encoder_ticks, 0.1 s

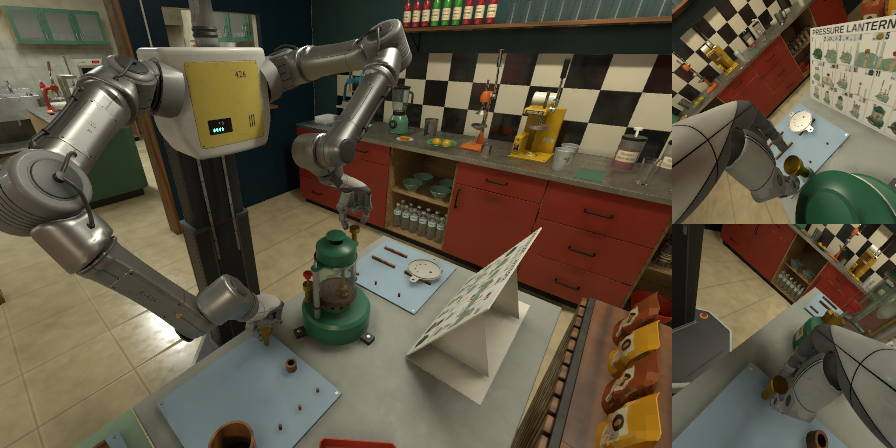R joints 60 53 -118 89 -24 21 63, 450 -192 60, -2 0 -100, -18 98 0, 11, tips 15 31 134, 17 69 136, 7 48 67, -11 46 60. L joints 99 26 -109 96 -93 90 -18, 522 78 297, 0 0 -100, -26 -97 0, 23, tips 14 -24 134, 17 -78 136, 7 -47 80, -11 -44 72. Torso joints 908. Base. Camera 980 -506 700, -59 65 -48, 74 67 0
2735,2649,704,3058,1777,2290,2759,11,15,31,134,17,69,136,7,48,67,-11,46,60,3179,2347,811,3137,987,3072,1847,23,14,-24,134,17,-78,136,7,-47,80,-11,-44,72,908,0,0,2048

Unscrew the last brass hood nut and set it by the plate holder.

2735,2649,703,3059,1777,2290,2760,0,15,48,129,19,54,131,7,48,68,-11,45,61,3164,2336,805,3127,976,3065,1853,23,14,-23,134,17,-78,136,7,-47,81,-11,-44,71,908,0,0,2048
